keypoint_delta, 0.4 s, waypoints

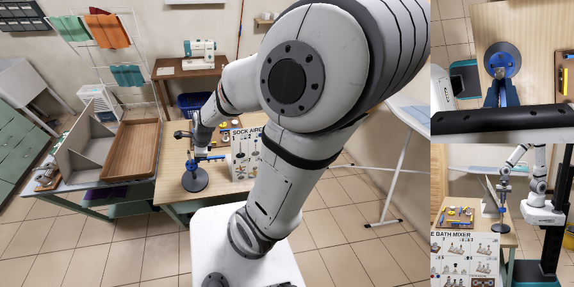R -79 543 351, -20 98 -2, -12 0 99, 11. Base. Head -9 51. Camera 756, 0 78 63, 100 0 0

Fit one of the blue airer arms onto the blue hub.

R496511500498500510500500489 B500500500 E501500
